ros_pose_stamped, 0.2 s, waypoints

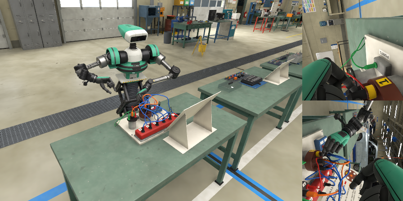R 505 -356 304, 66 40 -63, -42 90 12, 15, tips 15 26 124, 15 69 125, 6 43 74, -10 40 66, -21 39 59. L 497 -113 130, 82 -13 -56, 15 99 -2, 4, tips 15 -33 124, 15 -59 127, 7 -45 63, -11 -42 56, -22 -41 51. Base. Camera 1724 -690 917, -77 41 -48, 45 89 4
right_pose: {position: {x: 0.5045, y: -0.3563, z: 0.3045}, orientation: {x: -0.172, y: 0.887, z: 0.148, w: 0.403}}
right_gripper: {position: 0.0152}
right_thumb: {thumb_x: 0.0149, thumb_y: 0.0259, thumb_z: 0.1240}
right_index: {index_x: 0.0148, index_y: 0.0688, index_z: 0.1255}
right_middle: {middle_x: 0.0064, middle_y: 0.0434, middle_z: 0.0740}
right_ring: {ring_x: -0.0098, ring_y: 0.0399, ring_z: 0.0658}
right_little: {little_x: -0.0214, little_y: 0.0391, little_z: 0.0593}
left_pose: {position: {x: 0.4971, y: -0.1127, z: 0.1298}, orientation: {x: 0.060, y: 0.882, z: -0.043, w: 0.466}}
left_gripper: {position: 0.0044}
left_thumb: {thumb_x: 0.0146, thumb_y: -0.0326, thumb_z: 0.1242}
left_index: {index_x: 0.0155, index_y: -0.0592, index_z: 0.1266}
left_middle: {middle_x: 0.0068, middle_y: -0.0448, middle_z: 0.0629}
left_ring: {ring_x: -0.0105, ring_y: -0.0424, ring_z: 0.0561}
left_little: {little_x: -0.0220, little_y: -0.0413, little_z: 0.0509}
base: {forward: 0.0000, left: 0.0000, turn_left: 0.000}

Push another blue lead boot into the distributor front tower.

right_pose: {position: {x: 0.5022, y: -0.3478, z: 0.3313}, orientation: {x: -0.168, y: 0.893, z: 0.151, w: 0.390}}
right_gripper: {position: 0.0153}
right_thumb: {thumb_x: 0.0150, thumb_y: 0.0257, thumb_z: 0.1240}
right_index: {index_x: 0.0145, index_y: 0.0690, index_z: 0.1250}
right_middle: {middle_x: 0.0063, middle_y: 0.0441, middle_z: 0.0736}
right_ring: {ring_x: -0.0099, ring_y: 0.0399, ring_z: 0.0654}
right_little: {little_x: -0.0208, little_y: 0.0394, little_z: 0.0588}
left_pose: {position: {x: 0.4862, y: -0.1104, z: 0.1369}, orientation: {x: 0.061, y: 0.883, z: -0.043, w: 0.464}}
left_gripper: {position: 0.0059}
left_thumb: {thumb_x: 0.0147, thumb_y: -0.0307, thumb_z: 0.1241}
left_index: {index_x: 0.0158, index_y: -0.0590, index_z: 0.1261}
left_middle: {middle_x: 0.0067, middle_y: -0.0447, middle_z: 0.0634}
left_ring: {ring_x: -0.0107, ring_y: -0.0426, ring_z: 0.0560}
left_little: {little_x: -0.0216, little_y: -0.0413, little_z: 0.0508}
base: {forward: 0.0001, left: 0.0000, turn_left: 0.000}
